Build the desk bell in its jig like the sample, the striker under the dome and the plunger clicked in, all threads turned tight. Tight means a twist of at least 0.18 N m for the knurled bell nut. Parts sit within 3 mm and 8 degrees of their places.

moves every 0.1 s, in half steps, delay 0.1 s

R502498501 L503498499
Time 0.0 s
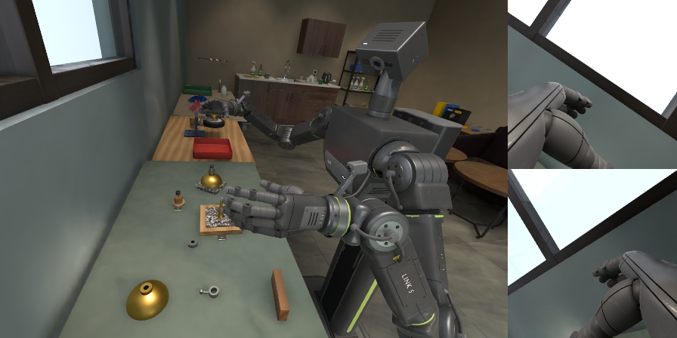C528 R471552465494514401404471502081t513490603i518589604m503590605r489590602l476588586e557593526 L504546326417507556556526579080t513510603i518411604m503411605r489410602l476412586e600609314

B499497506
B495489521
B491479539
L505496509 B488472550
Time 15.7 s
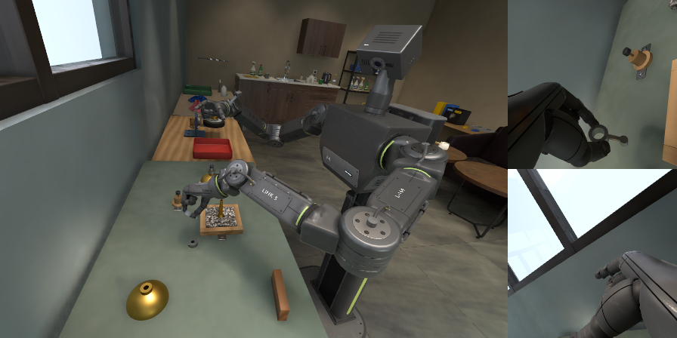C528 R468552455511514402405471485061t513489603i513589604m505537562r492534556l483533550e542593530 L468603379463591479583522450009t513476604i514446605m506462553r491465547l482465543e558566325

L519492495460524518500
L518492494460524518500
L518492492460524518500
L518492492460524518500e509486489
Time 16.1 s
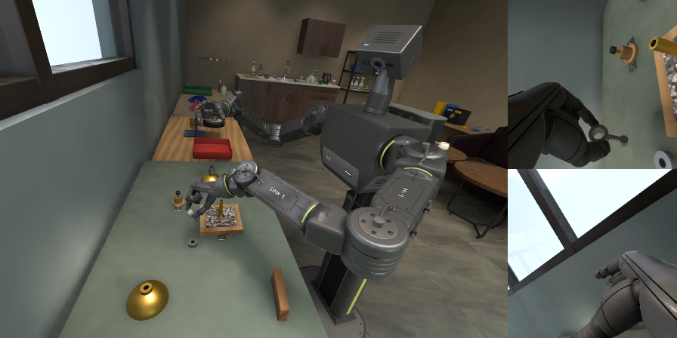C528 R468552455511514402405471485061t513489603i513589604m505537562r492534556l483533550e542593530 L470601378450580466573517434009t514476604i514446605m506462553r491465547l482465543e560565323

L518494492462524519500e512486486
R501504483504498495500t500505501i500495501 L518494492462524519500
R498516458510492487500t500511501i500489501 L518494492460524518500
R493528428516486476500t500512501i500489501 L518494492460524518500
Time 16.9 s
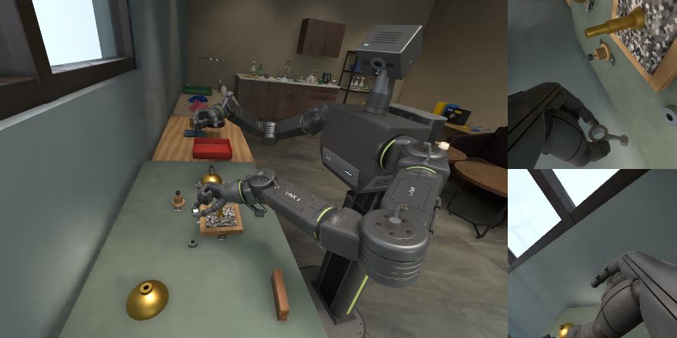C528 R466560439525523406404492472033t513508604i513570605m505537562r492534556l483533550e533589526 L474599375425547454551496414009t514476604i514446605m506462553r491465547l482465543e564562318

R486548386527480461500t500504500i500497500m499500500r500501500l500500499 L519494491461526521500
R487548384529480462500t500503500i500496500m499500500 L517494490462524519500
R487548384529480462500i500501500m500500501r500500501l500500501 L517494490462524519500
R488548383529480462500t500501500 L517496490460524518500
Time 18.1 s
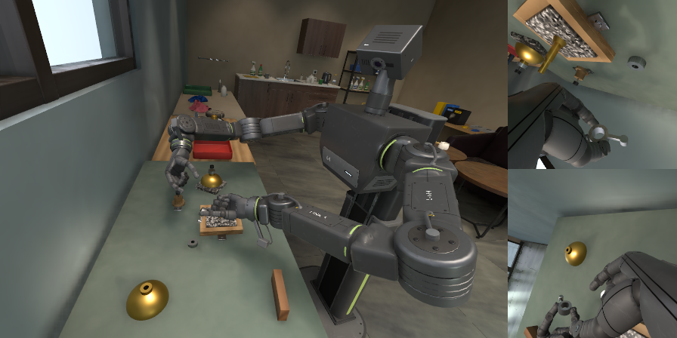C528 R466585385573525436438565455027t513512605i513567605m505537562r492534556l482533550e506571475 L480595370403493477523448418009t514476604i514446605m506462553r491465547l482465543e575559311

R526520463
hold
R504500500 L501498503497502501500
hold
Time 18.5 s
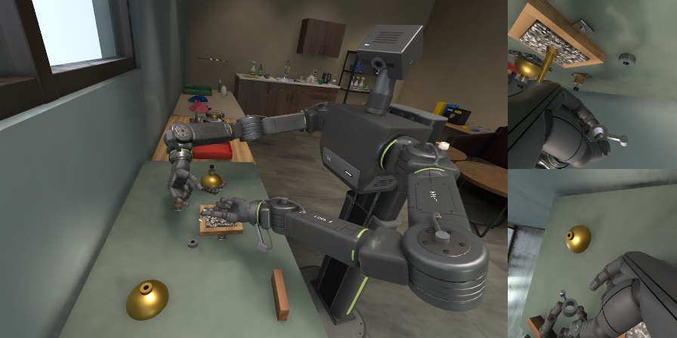C528 R470589378577523441445572457027t513512605i513567605m505537562r492534556l482533550e506567466 L481595369402486484521441422009t514476604i514446605m506462553r491465547l482465543e577559309

hold
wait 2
R505498504 L501498503
L500498504
hold
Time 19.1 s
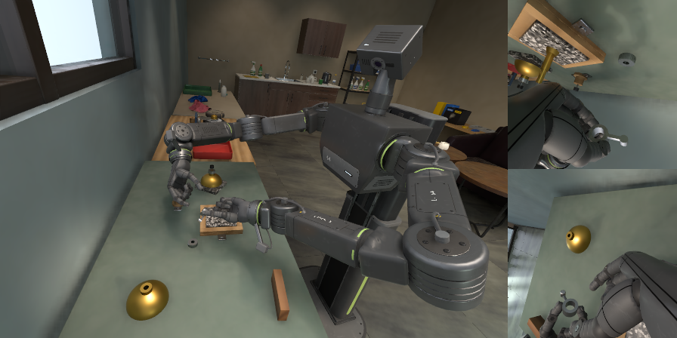C528 R470589378577524441445572457027t513512605i513567605m505537562r492534556l482533550e506567466 L481594369402486485521441422009t514476604i514446605m506462553r491465547l482465543e577559309

hold
hold
R514504486501498498500t500503500i500497500
R524512469500494496500t500504500e506492464
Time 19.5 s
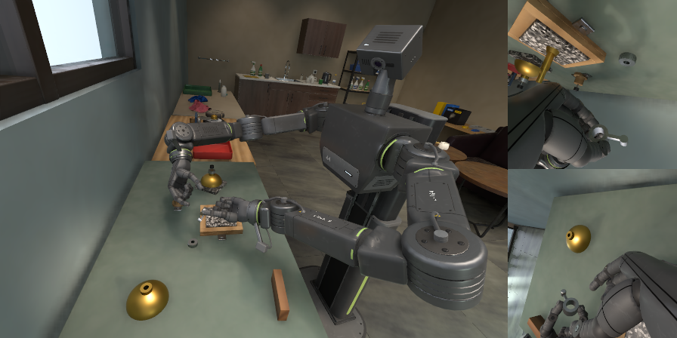C528 R470588379577523441445572457027t513512605i513567605m505537562r492534556l482533550e506567466 L481594369402486485521441422009t514476604i514446605m506462553r491465547l482465543e577559310

R533520457500492496500t500508499i500492499m500500498r500500498l500500498
R535522456501492498500t500504500i500496500m500500501r500500499l501500500
R536520469t500504500i500496500m500500501r500500501l500500501
R531516482t500503500i500497500m500500501r500500501l500500501
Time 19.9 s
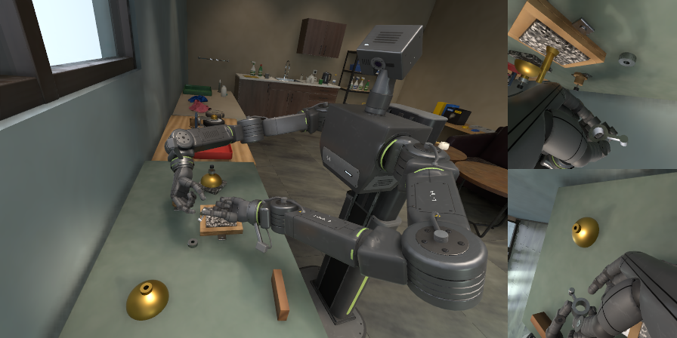C528 R475592372580522444449573455018t513518604i513561605m505536562r492534555l482533549e507566461 L481594369402486485521441422009t514476604i514446605m506462553r491465547l482465543e577559310

R524510495t500504500i500496500
Rt500504500i500496500
R507502503t500504500i500496500
Rt500504500i500496500
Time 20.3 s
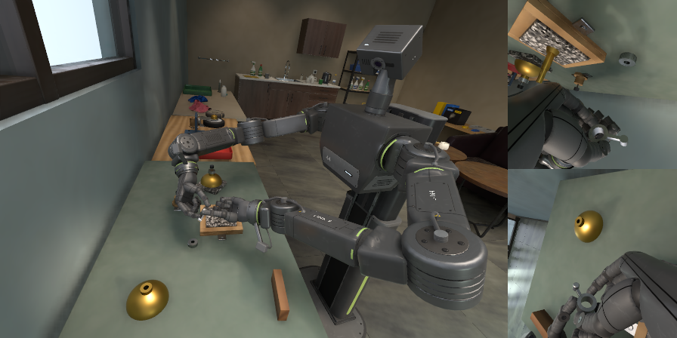C528 R478593370580522444449573455012t513522604i513557605m505536562r492534556l482533550e507568461 L481594369402486485521441422009t514476604i514446605m506462553r491465547l482465543e577559310

Rt499504500i499501500
Rt500501499i500498499
Rt500505498i501493498m500500499r500500499l500500499
Rt501509497i502488497m500500497r500500497l501500498
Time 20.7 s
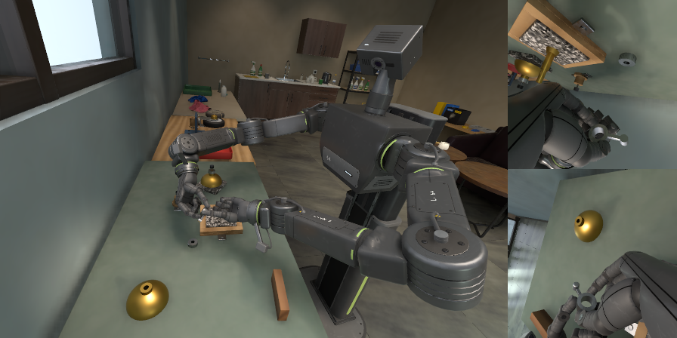C528 R478594370580522444449573455010t513524604i513556605m505537562r492534556l482533550e507569462 L481594369402486485521441422009t514476604i514446605m506462553r491465547l482465543e577559310

Rt501511497 Lt501494499i500506499
Rm500500497l501501498 Lt501500500i500501500
Rm500500497r500500498l501500498 Lt500501500i500499500
Rr500500498 Lt500502500i501499500
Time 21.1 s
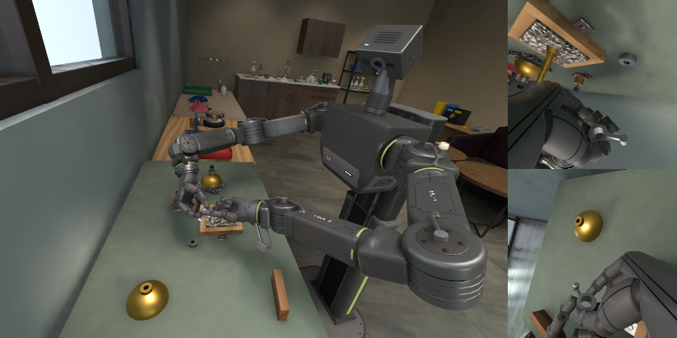C528 R478594370580522444449573455009t513525604i513555605m505537559r492534553l483533548e507569462 L481594369402486485521441422010t514477605i513445606m506462553r491465547l482465543e577559310

Rm500500497r500500498l500500498 Lt500502500i501498500
Lt500503500i500497500
Rm500500497r500500498l500500498 Lt500508500i500492500m500501503r500501503l500501503
Lt499507500i499493500m500501506
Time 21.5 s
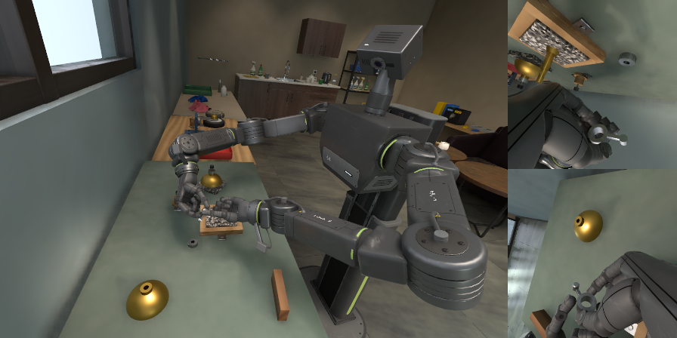C528 R478594370580522444449573455009t513525604i513555605m505537556r492534551l482533546e507569462 L481594369402486485521441422014t514479605i514442606m506463553r491465547l482465543e577559310

Lm500501506r500502504l500502505
Rm500501498r500501498l500501499 Lm500500505r500500505
Lm499500504r500500504l500500502
Ll501500501
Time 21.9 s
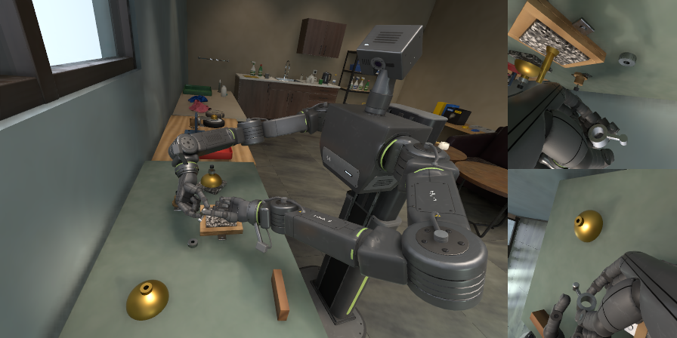C528 R478594370580522444449573455009t513525604i513555605m505537553r492534549l482533544e507569462 L481594369402486485521441422023t513485605i513436606m506464560r492466553l481467548e577559310

R497494507499500502500 L514502502t500503500i500498500r500500502l501500501
R489488515501500509500 L535510504
R488486530502498520500r499501499l500501499 L551514497505496498500t500502500l500500501
R496486542503498534500 L552510484518488494500l500500501e537508485
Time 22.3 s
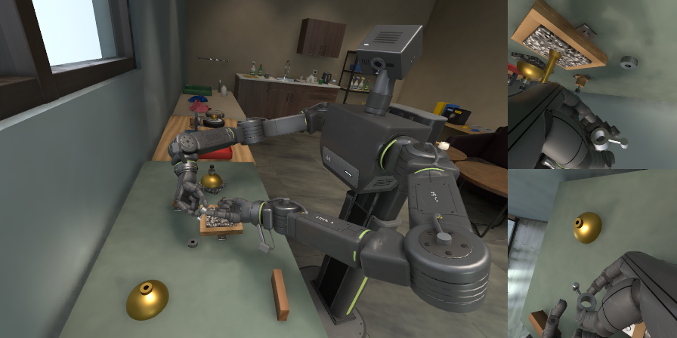C528 R477593371580524444447572455009t513525604i513555605m505538553r492534548l482534544e507568462 L484595370402486485521441422026t513488605i513434606m505464562r492466555l482467549e578559309

R506490550503496545500 L538502475528482490500
R511494557504496549500 L522494468536476487500
R513498557504496549500 L506490466539476484500
R515500558506496550500 L497486466539474484500
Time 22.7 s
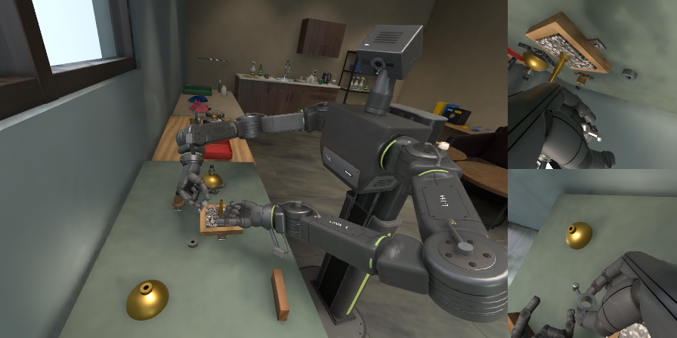C528 R477592379572544447432558456009t513525604i513555605m505538553r491535547l482535543e505567474 L490596365404495474526452416026t513488605i513434606m505464562r492466555l482467550e584560307

R518502557506496550500e501482582 L490484466541474484500
R521504559506496550500 L488484467541474484500
R523506559504496549500 L484484470541474484500
R523508559504496547500 L484484472539474484500
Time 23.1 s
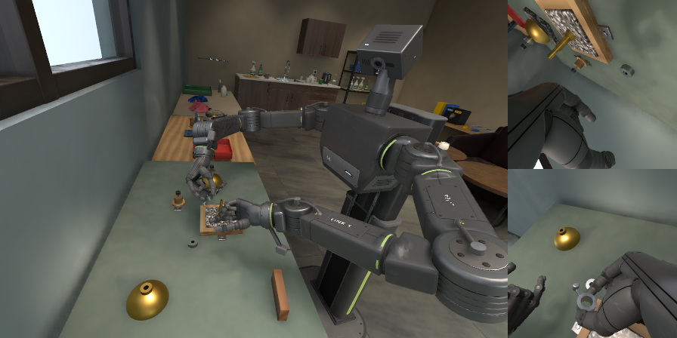C528 R479594388558564449419538456009t513525604i513555605m505538553r491535547l482535543e505565488 L488595359409512461534469411026t513488605i513434606m505464562r492466555l482467550e586559306

R525510560506496548500 L480482475539474484500
R528514559506496548500 L478482474539474484500
R528514557506496548500 L474482474541474484500
R529516555505496545500 L474482474541474484500
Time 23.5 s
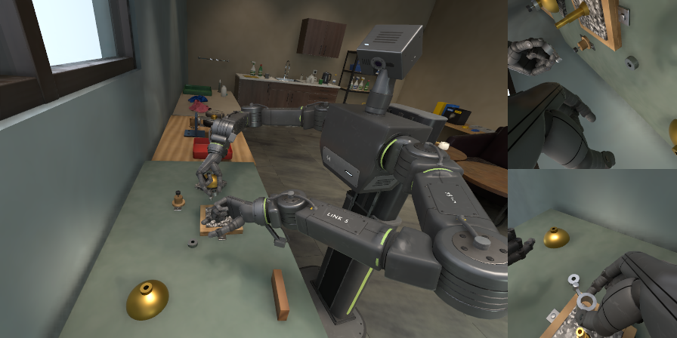C528 R482596398538579453412516456009t513525604i513555605m505538553r491535547l482535543e507563501 L485593354417530452545485412026t513488605i513434606m505464562r492466555l482467550e585557306

R523512544505496536500 L474482474541474484500
R515506528502496522500 L474482474541474484500
L474482474539474484500
L472482473539474484500
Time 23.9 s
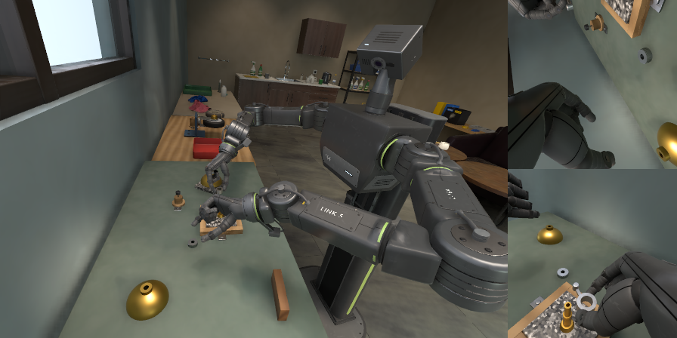C528 R485598405523586455411500454009t513525604i513555605m505538553r491535547l482535543e511563509 L480591349428548450557501418026t513488605i513434606m505464562r492466555l482467550e583555307

R504500502 L472482473539474484500
R504500502500500500500 L473484472541474484500
L474482474539476484500e480478507
Re499500497 L478484476536478487500e481478509
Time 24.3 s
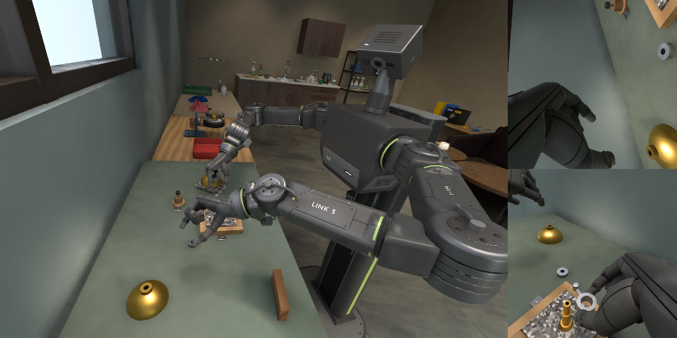C528 R485599405523586455411500454009t513525604i513555605m505538553r491535547l482535543e511564510 L476589345441566454569512429026t513488605i513434606m505464562r492466555l482467550e580552308

L483486482528482490500
L491492490
hold
hold
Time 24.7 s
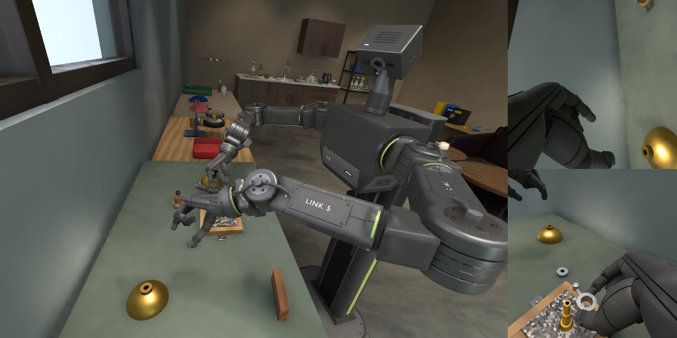C528 R485599405523586455411500454009t513525604i513555605m505538553r491535547l482535543e511564510 L473588342449575459576518438026t513488605i513434606m505464562r492466555l482467550e578549309

hold
R509500482498500499500 L498502495510494497500
R516504467496500498500 L494508489520488493500
R517514464 L490512483531482489500
R513524473 L487514479538478487500
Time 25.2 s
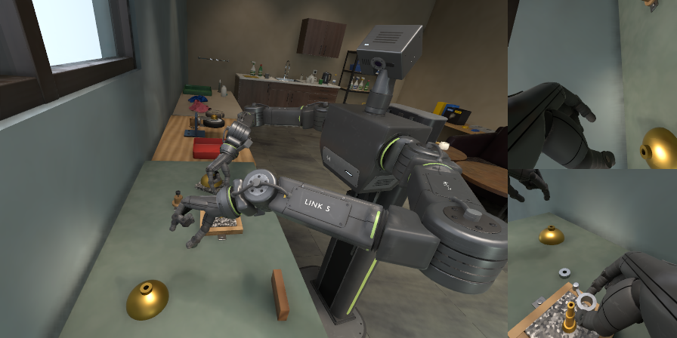C528 R486599403523586454411500454009t513525604i513555605m505538553r491535547l482535543e510564508 L473588341451578461578519441026t513488605i513434606m505464562r492466555l482467550e577549309

R508532486 L488514478539476488500
R506536496e500514494 L488514478541476489500
R504538500 L488516478542476487500
R504538502 L486518477542474487500
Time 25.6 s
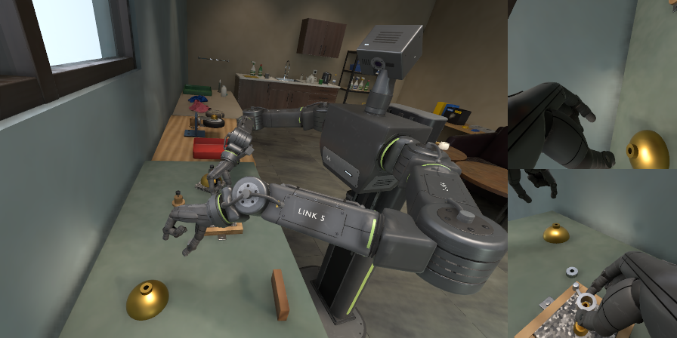C528 R487604399524585454411500454009t513525604i513555605m505538553r491535547l482535543e510567505 L471591338461588473586525456026t513488605i513434606m505464562r492466555l482467550e576550309

R502540501 L486518477542474487500
R502540501 L486518477542474487500
R501538503t502510497r500501499 L486516475542476487500
R501536503t502508498i501492498r500501500 L486518475542476487500
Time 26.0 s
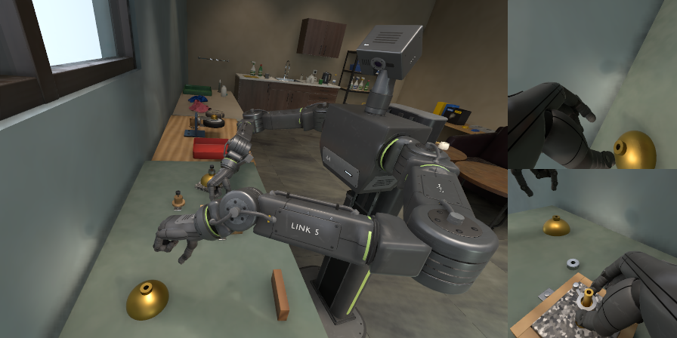C528 R487610399524585454411499454009t513525604i513555605m505538553r491535547l482535543e511570505 L468594334471595491593526475026t513488605i513434606m505464562r492466555l482467550e574552311

R501526503t500503499i500497499 L486518475542476487500
R502516501t499499500i500501500r500499500 L488518476541474489500
Rt499499500i500501500 L488518476542474487500
Rt499498500i500502500 L488518476542474487500
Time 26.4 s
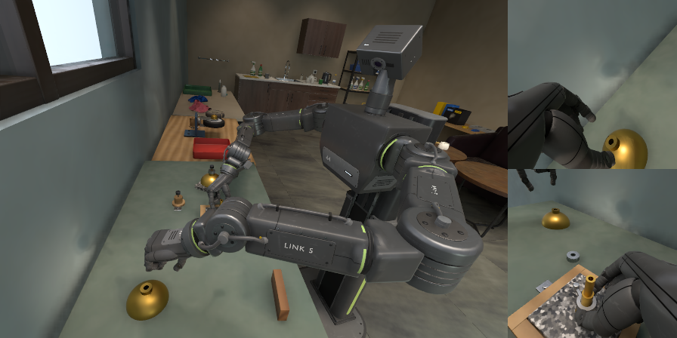C528 R487615399524585454411499454010t514524604i513556605m505538553r491536547l482535543e511573505 L466598331479597511597522494026t513488605i513434606m505464562r492466555l482467550e572555312

Rt500498500i500502500 L488520476542474487500
Rt500493500i500506500m500500502r500500501l500500501 L488520476540474486500
Rm500499505r500499503 L488520478539476488500
Rm500498506r500501504l500498504 L488520476539476488500
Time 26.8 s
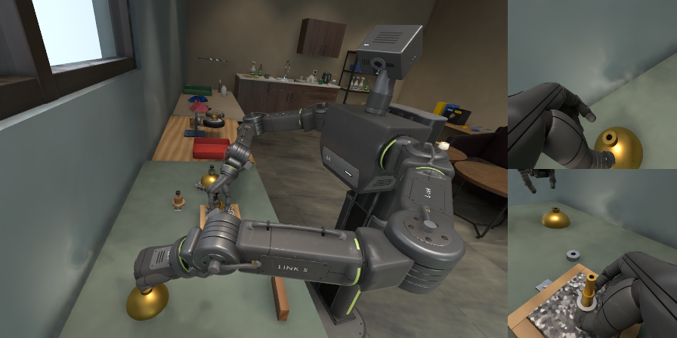C528 R487616399524585454411499454015t513521604i513559605m505538553r491535547l482535543e511573505 L464601327483594531598513513026t513488605i513434606m505464562r492466555l482467550e569558314

Rt500497500m500499506r500499505l500499503 L491518481537478489500
Rm500500505l501499505 L492514482532480491500
Rr500500503 L496510490520488493500
Rr500500502l501499502
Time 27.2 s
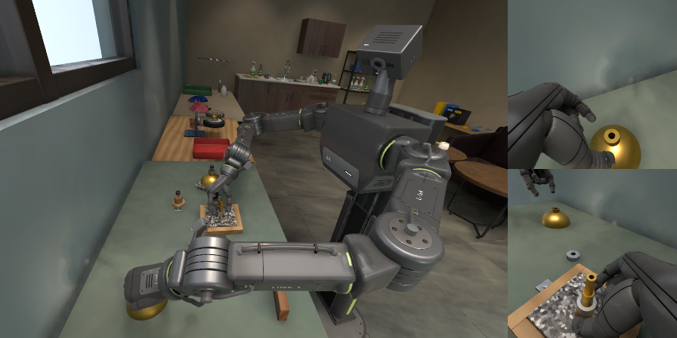C528 R487616399524585454411499454021t513516604i513563605m505536560r492534552l482533547e511573505 L462604324484586548596502527026t513488605i513434606m505464562r492466555l482467550e566562317

Rm500500501r500500502l500500501 L502500501503498499500
Rl500500501
Rl500500501
hold
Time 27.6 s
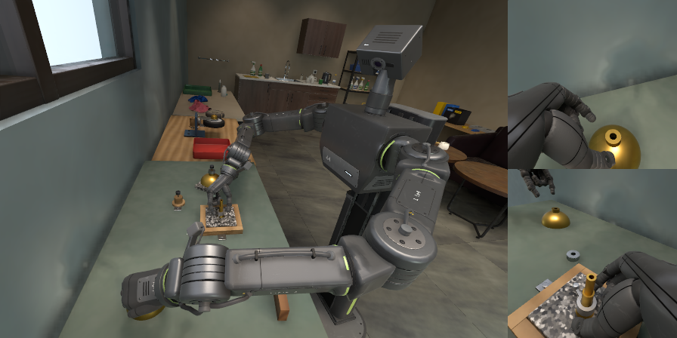C528 R487616399524585454411499454022t513515604i513563605m505536562r492534555l482533549e511573505 L461605323484584552596500530026t513488605i513434606m505464562r492466555l482467550e565563318

R500488504 L497506507t500498500i500502500
R498468510 L489518517t500493499i500507499m500500499r500500499
R489444517502500501500t500501500i500499500 L480530527t500498500i500502500m500500501r500499500
R476430527507496505500t500506500i500494500m500500499r500500499l500500499 L479538530t500494499i500506499m501500500r500500499e468514530
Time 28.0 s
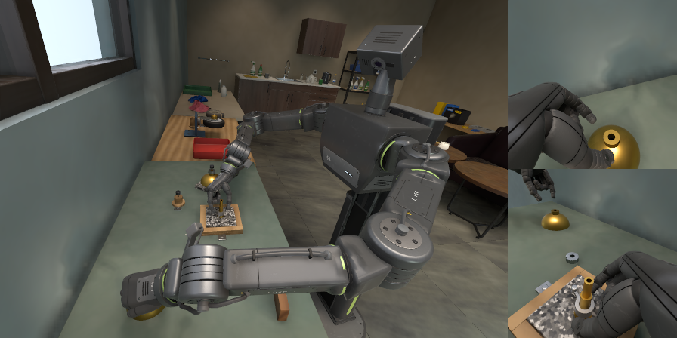C528 R487613400523585454411499454022t513515604i513563605m505536562r492534555l482533550e511572505 L460607325484584552595500530021t513484604i513438605m505464561r492466555l482467550e564563319

R457432532513490510500t500501500i500499500m500501500r500500501l501500500 L480538527t500499500i500501500m500500501r500500501
R440450536520484515500t500505500i500495500m500500499r500500499 L489536517t500496500i500505500
R427470537527480520500t499499500i499502500m500500501r500500501l500500501e488450493 L496530509
R420482536530476523500e487458484 L500520504t500497500i500504500
